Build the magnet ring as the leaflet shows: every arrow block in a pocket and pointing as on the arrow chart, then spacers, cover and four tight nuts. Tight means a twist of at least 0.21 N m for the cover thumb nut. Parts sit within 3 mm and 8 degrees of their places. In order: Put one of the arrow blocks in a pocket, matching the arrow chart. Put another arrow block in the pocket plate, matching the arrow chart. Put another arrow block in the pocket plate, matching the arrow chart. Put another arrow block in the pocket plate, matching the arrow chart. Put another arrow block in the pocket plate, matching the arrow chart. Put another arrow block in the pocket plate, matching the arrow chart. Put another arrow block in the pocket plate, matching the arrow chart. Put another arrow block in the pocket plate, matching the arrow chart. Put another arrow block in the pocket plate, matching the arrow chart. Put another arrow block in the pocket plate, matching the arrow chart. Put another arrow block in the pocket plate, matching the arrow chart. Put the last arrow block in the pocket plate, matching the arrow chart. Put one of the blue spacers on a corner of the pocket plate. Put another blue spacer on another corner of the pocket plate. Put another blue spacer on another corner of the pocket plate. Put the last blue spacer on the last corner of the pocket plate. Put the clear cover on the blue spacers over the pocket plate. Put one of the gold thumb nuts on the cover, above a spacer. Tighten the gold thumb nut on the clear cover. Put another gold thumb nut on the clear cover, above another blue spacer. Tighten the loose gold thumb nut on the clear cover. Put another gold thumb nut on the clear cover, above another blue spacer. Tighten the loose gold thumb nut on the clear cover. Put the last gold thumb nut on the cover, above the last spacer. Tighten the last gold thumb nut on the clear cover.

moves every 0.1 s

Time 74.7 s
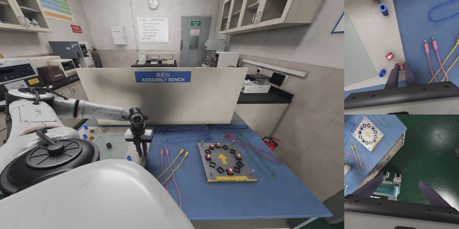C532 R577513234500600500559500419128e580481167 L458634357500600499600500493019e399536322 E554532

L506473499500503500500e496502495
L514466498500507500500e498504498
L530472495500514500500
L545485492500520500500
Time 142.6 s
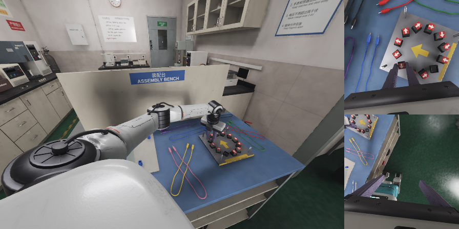C532 R577514234500600500559500419128e581481167 L562635388515598515572500431027e486560343 E554532

L499483500500499500506
L490478498499499501500
L479477496499498501500
L462484493498495501500
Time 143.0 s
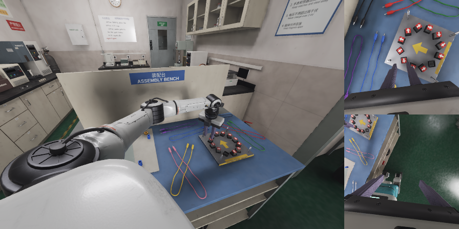C532 R577514234500600500559500419128e581481167 L556625386513598515574500433033e480556346 E554532

L447495489497493502500
L439500488497492503500
L437501487497492503500
L436501487496492502500
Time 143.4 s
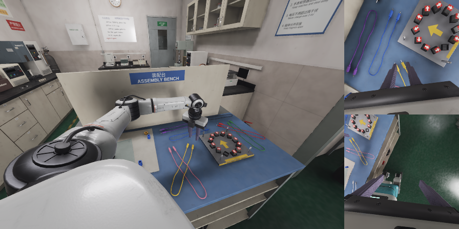C532 R577514234500600500559500419128e581481167 L529624381509599513582500442033e455555349 E554532

L436501487496492502500
L437501487496492502500
L437501486496492503500
L436501486496492503500
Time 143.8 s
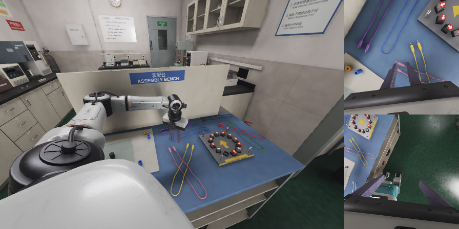C532 R577514234500600500559500419128e581482167 L501624375505599509588500453033e431549345 E554532

L436501487495492502500
L437500487495492502500
L437500487496493502500
L437500487496493502500e464473470
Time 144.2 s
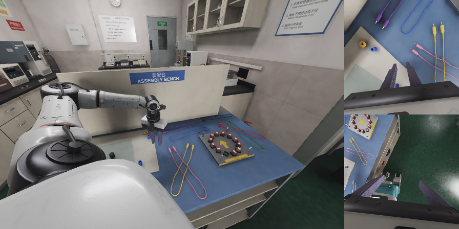C532 R577514234500600500559500419128e581482167 L473624370502600504593500463033e411537334 E554532

L438500487496492502500e468475468
L438500487496492501500e473475467
L438500487496492501500e476477466
L438499487497492501500e480481467
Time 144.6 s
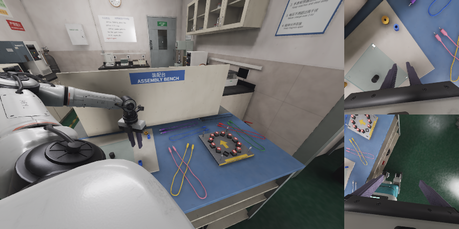C532 R577514234500600500559500419128e581482167 L446624364500600499597499475033e398526319 E554532

L438500487497492502500e483483468
L438500487496492502500e486486470
L438500487496492501500e488489471
L438500487496492501500e490492474
